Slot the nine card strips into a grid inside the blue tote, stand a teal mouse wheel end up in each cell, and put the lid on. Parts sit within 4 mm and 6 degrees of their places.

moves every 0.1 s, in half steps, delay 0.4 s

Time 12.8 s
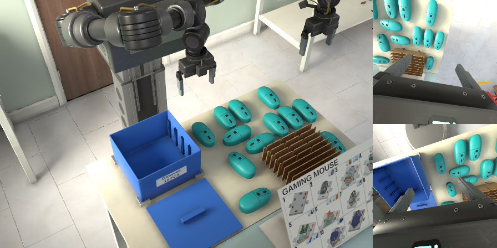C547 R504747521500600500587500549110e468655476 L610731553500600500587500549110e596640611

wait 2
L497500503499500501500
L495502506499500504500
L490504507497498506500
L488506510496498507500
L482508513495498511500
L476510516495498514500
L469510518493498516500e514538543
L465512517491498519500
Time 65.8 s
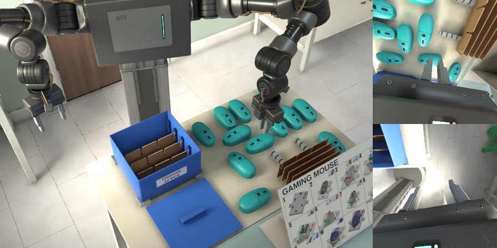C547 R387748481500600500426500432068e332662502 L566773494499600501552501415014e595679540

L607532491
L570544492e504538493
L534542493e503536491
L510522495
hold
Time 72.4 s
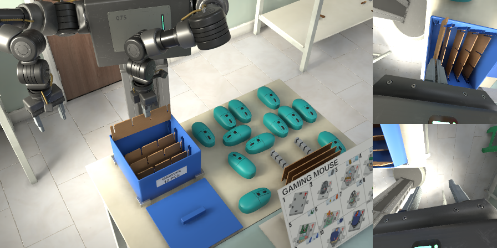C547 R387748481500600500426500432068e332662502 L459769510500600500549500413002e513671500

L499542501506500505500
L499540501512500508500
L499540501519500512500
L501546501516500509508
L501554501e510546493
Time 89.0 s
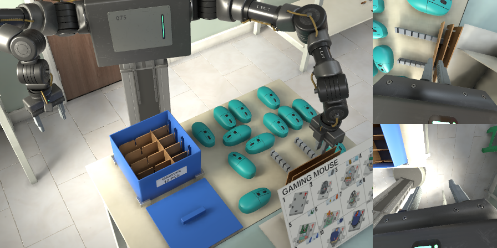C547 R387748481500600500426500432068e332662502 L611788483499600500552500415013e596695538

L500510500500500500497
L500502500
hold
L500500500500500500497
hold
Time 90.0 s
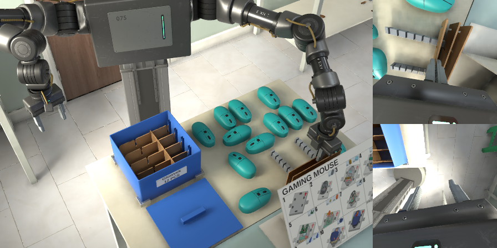C547 R387748481500600500426500432068e332662502 L611797482499600500552501415002e596702536

L500432500
L497398500
L490376499
L467370497
L440380496e489420509
L409408494e483426503
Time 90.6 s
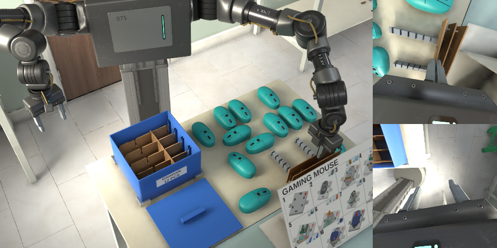C547 R388748480500600500426500432068e332662502 L611791482500600500552500415002e597698537

L384434492501502501500e477432495
L368466494501512501500e475456485
L361484493501522501500e472472474
L361500493501532501500e468484464
L360502492501538501500e462486456
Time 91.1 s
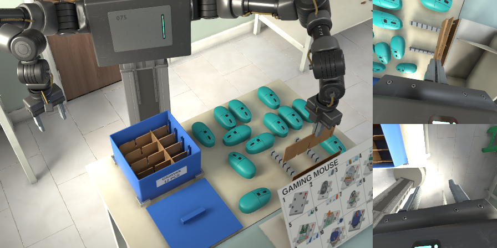C547 R388748481500600500426500432068e332662502 L601762481500600500552500415002e595680541

L360504492500540503500e453486451
L358502493499540501500
L358502493499542501500
L357502492501542501500
L360504492501540501500
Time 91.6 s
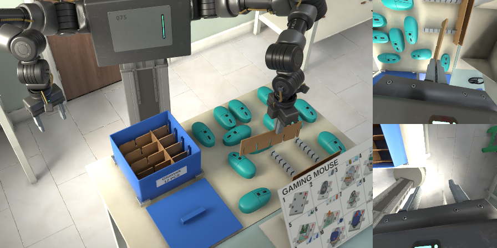C547 R388748481500600500426500432068e332662502 L567758479500600501534500406002e588672534

L360504492501540501500e412490439
L361502493499540501500e406488445
L361502493499542501500e401490448
L361502493499542501500e395496451
L361502493501540501500e387498457
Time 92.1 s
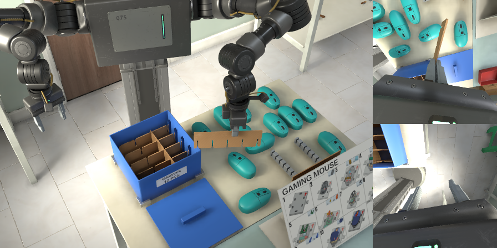C547 R387748481500600500426500432068e332662502 L531758477500600501499501400002e571670519

L360502492501540501500
L361502493499540501500
L364500493499540501500
L365500494499540501500
L375500493499538501500
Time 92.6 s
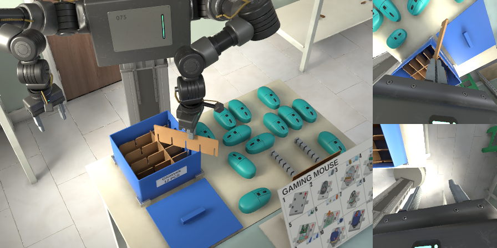C547 R387748481500600500426500432068e332662502 L500759475500600500467500405002e545668506

L392502495499532501500
L435502496499518501500
hold
hold
L506500500500500500500
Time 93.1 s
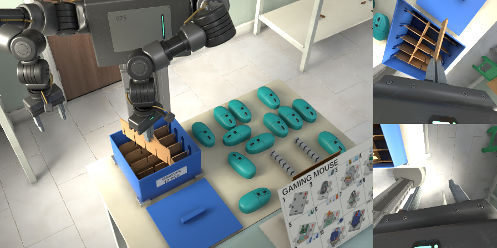C547 R387748481500600500426500432068e332662502 L462759473500600501434500425002e514669501

hold
hold
L496518502
L497538500500502500500
L490542493500512500500
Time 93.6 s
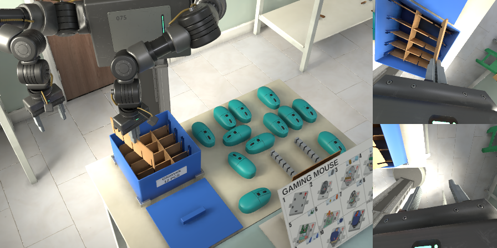C547 R388748481500600500426500432068e332662502 L454760472499600500428500430002e506670501

L481532485500524500500
L474526484500530500500
L473526485499530501500
L481526491497518500500
L494528495
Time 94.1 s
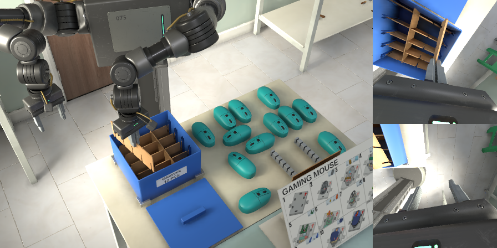C547 R387748481500600500426500432068e332662502 L453764472500600501427500431002e504674500

L500536500
L503544500
L501546501500500503500
L501544501499500504500
L503540503496500507500
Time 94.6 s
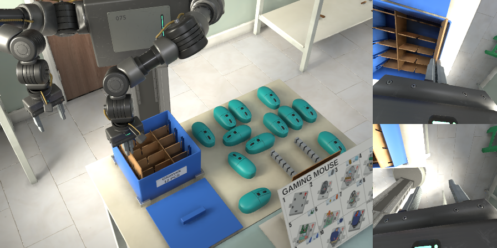C547 R387748481500600500426500432068e332662502 L448772469500600500415500448002e497679500

L503536503495500509500
L503530503496500507500
L501526501497500503500
L500522500
L499524499
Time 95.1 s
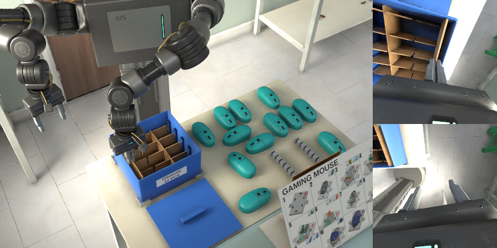C547 R387748481500600500426500432068e332662502 L448783469498600499415498447002e499687497

L499526499
L500526500
L501524501501500499500e493524499
L501524501e497530497
L500520500500500497500
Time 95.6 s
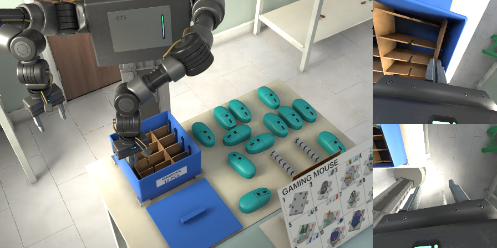C547 R387748481500600500426500432068e332662502 L448790469495600497415494448002e501692496

L500518500
L500512500501500499500
hold
hold
L500500500
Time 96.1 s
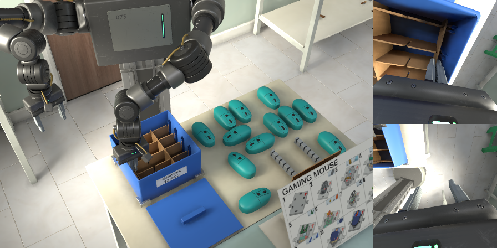C547 R387748481500600500426500432068e332661501 L448796469495600498415495448002e500698496

hold
L500500500497500503510
L500500500492500512506
L500500500492500514500
hold
L501486499
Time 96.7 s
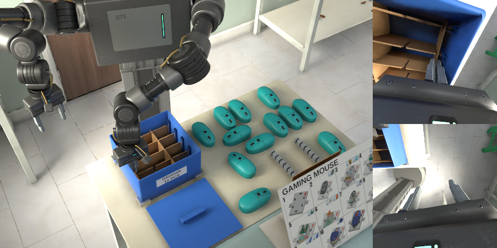C547 R387748481500600500426500432068e332661501 L448798469496600498415496448002e499699496

L503464503
L504438504500500500506
L509424505
L517406505500494500500
L529388508503482500500
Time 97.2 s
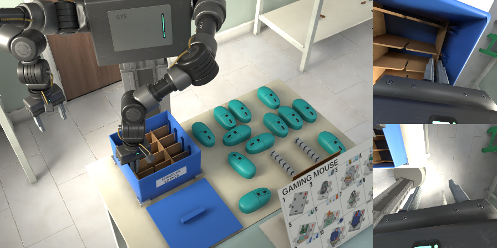C547 R388748481500600500426500432068e332661501 L448797469489599494415488448007e505699495

L555400508506472500500e558428514
L594436508507466498500
L628474507507462498500
L643496505506462500500
L647508504506462500500
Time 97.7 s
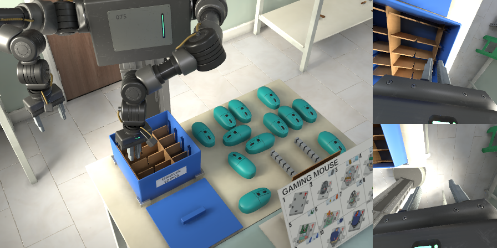C547 R387748481500600500426500432068e332661501 L451779470490599493417488446013e512684496

L646510505507462498500e621506529
L642508507506462497500e612502536
L640508505504462498500e607502543
L640508505504462498500
L644508504504462498500
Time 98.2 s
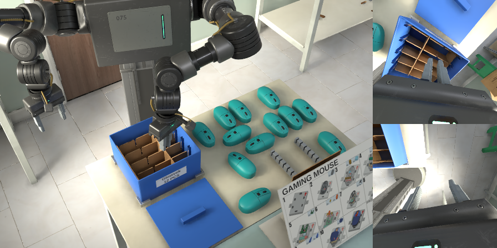C547 R388748481500600500426500432068e332662502 L481768472492600495440491421013e539679500

L646508505504462498500
L643508505504462498500
L640508505503462497500e571506556
L642508504504464496500e561502555
L642506504503464497500
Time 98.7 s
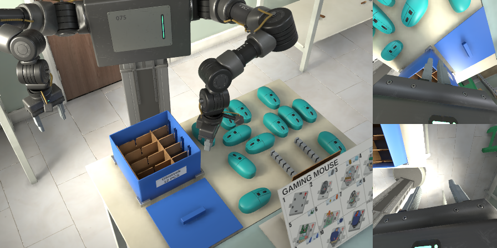C547 R387748481500600500426500432068e332662502 L517770474494600497469495405013e567680512

L643508505503462497500
L643508505503462497500
L643508505503462497500
L642508504503462497500e524508528
L639508504501462496500
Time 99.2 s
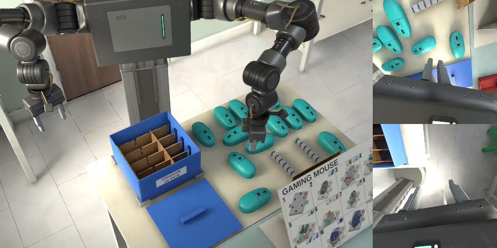C547 R387748481500600500426500432068e332662502 L554773475496600498502498400013e585683526

L639510504501462496500
L636518504501464496500
L613530502501472496500
L576546500
L537542499
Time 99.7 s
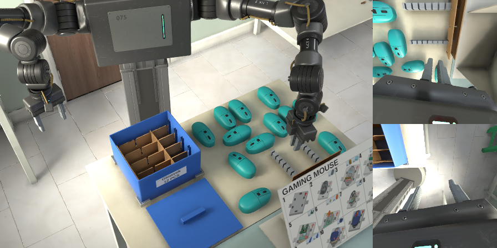C547 R387748481500600500426500432068e332662502 L590775477498600500535500406013e593686535

L513524498
hold
hold
hold
L500518500
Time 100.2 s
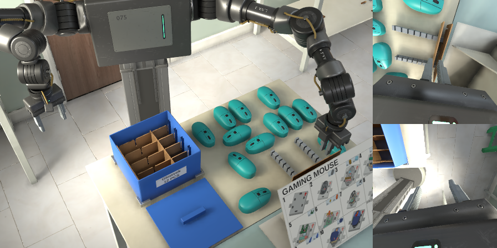C547 R388748481500600500426500432068e332662502 L614783478499600501552501415013e593694532

L499536499
L499548501
L500546500
L500544500
L499538499
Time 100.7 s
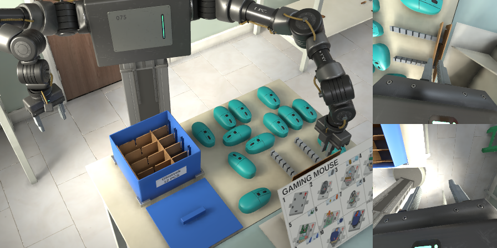C547 R387748481500600500426500432068e332662502 L614783478500600500552500415013e593695532

L500524500
L500512500500498500497
hold
L499500501500500500500
L500498500500500500497
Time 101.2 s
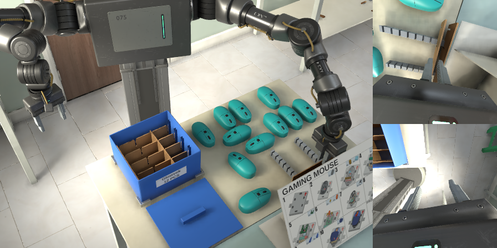C547 R387748481500600500426500432068e332662502 L614796478500600501552501415013e592703530

hold
L500500500500500500497
hold
hold
L499496501
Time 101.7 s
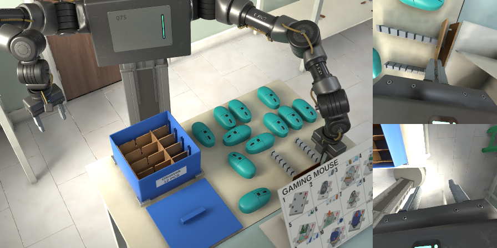C547 R387748481500600500426500432068e332662502 L614797478500600501552500415005e591704530

L499468501
L500434500500500500508
L497398500
L487378502
L469372504
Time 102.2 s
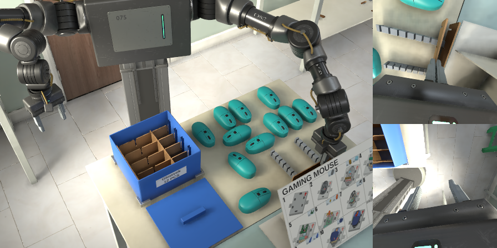C547 R387748481500600500426500432068e332662502 L614797478500600501552500415002e592703530

L445382506e501420525
L415408511e499424527
L390432515501502501500e498434526
L373464518501512501500e498460517
L366484517501526501500e490466505
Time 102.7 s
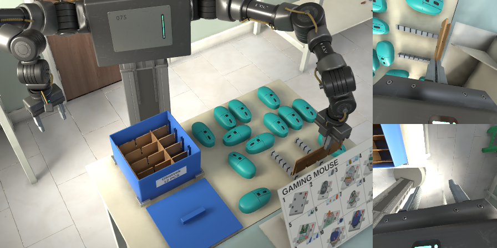C547 R387748481500600500426500432068e332662502 L611773478500600500553500415002e594689535

L363498520501538501500e481470491
L362502519500548503500e475472482
L361504520500552503500e471480473
L361504520500552503500e465486461
L362504519501552501500e455486452
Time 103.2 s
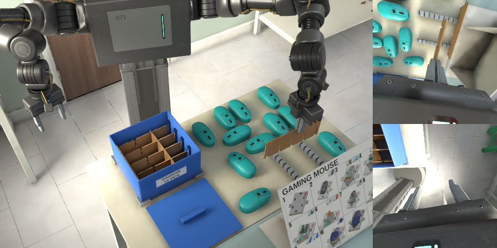C547 R387748481500600500426500432068e332662502 L585758481501600500545500411002e593675540

L360504517501554501500e444486445
L360504517501554501500e434484441
L361504520501554501500e427486440
L361504520500552503500e417486439
L362502519500552503500
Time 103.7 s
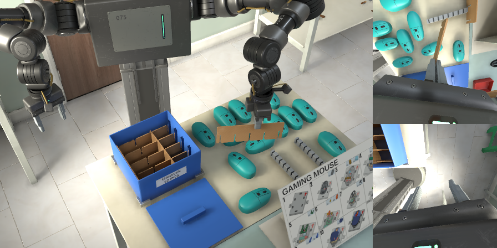C547 R387748481500600500426500432068e332662502 L551758486501600500504500400002e585669532

L362502519501552501500
L366504520501552501500
L377504517501548501500
L399502515500540503500e413494470
L439500509499524501500
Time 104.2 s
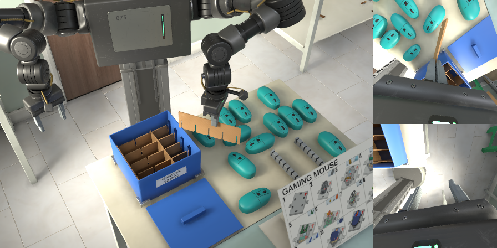C547 R387748481500600500426500432068e332662502 L520759489500600500463500407002e565665517

L477498504
hold
hold
hold
hold
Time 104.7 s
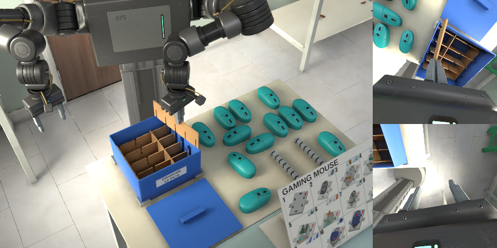C547 R387748480500600500426500432068e332662502 L489760493500600500429500429002e543664507

L497520503
L500538506500502500500
L507544507501512501500
L514534508501522501500
L520526511500530500500
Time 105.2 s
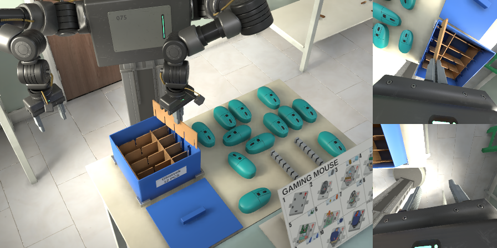C547 R388748481500600500426500432068e332662502 L489759493500600500428500430002e543664507

L519524512500530500500
L512524508500520500500
L503530503
L500538500
L500544500
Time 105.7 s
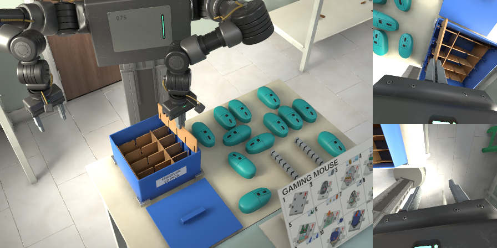C547 R387748480500600500426500432068e332662502 L491768495500600501420500440002e544670505

L500544500500500497500
L500544500501500496500e480526486
L497540500503500494500
L496536499505498491500
L496530499
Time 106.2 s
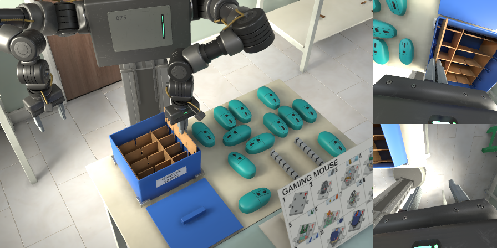C547 R387748481500600500426500432068e332662502 L492777496500600501415500448002e545676502

L500526500501500496500
L501524501
L501522501
L501524501499500501500
L501526501
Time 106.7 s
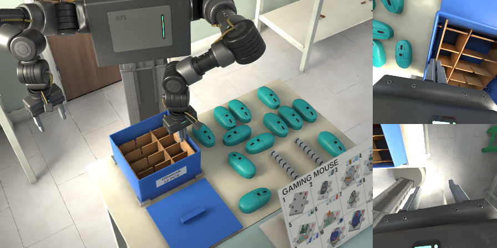C547 R387748481500600500426500432068e332662502 L491786496505600504415506447002e538683499

L500526500500500503500
L500524500
L501522501497500503500
L501518501
L501512501
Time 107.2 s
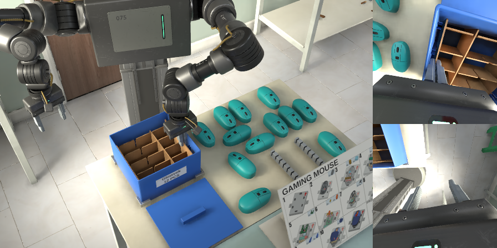C547 R387748481500600500426500432068e332662502 L491793496505600503415506448002e538688498

hold
hold
hold
hold
hold
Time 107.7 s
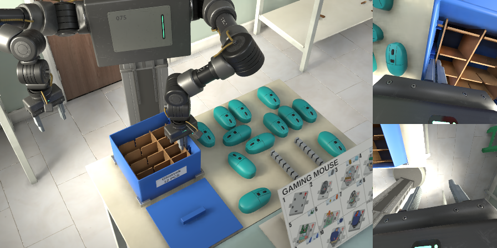C547 R387748481500600500426500432068e332662502 L491798496504600502415504448002e538693497

L500500500504500493510
L501500501509500487506
L500500500508500488500
L500496500
L499476499
L497452497500500500506
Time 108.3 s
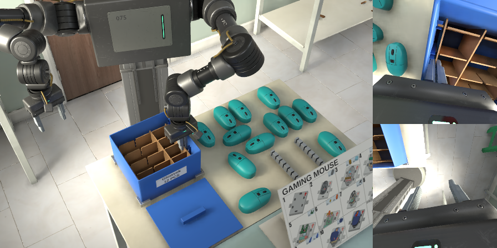C547 R387748481500600500426500432068e332662502 L491798496504600502415504448002e537693497

L496430496e499442510
L493418493500498500500e500432514
L494398492497486500500e509418522
L508390488496472499500
L555414483494462500500
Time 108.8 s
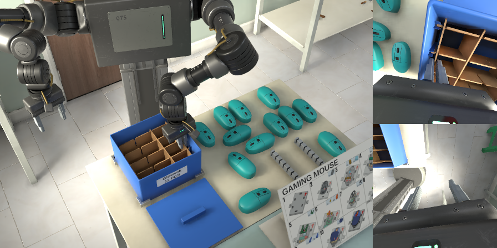C547 R388748481500600500426500432068e332662502 L491793496510599507415512448007e534689497

L603454478496456502500
L631490477496454502500
L641506476496454502500e615506547
L639510477494454500500
L637510477496454499500
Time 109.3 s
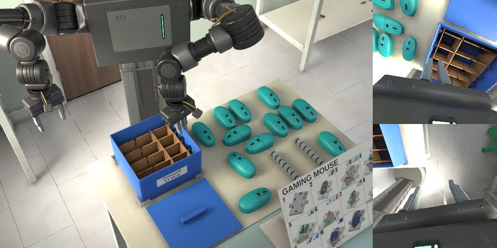C547 R387748481500600500426500432068e332662502 L494770493509599505425511435013e540671503

L635510479496456499500
L637510477496454499500
L637510477494454500500e573518557
L637510477496454502500e560514553
L637508477496456502500
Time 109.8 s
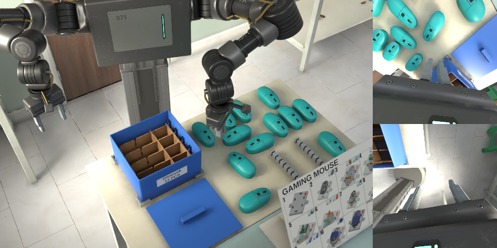C547 R388748481500600500426500432068e332662502 L528770487506600504457507410013e568672515

L635508476497456500500
L635510476497454500500
L637510477497454500500
L638510476496454502500
L638510476496454499500
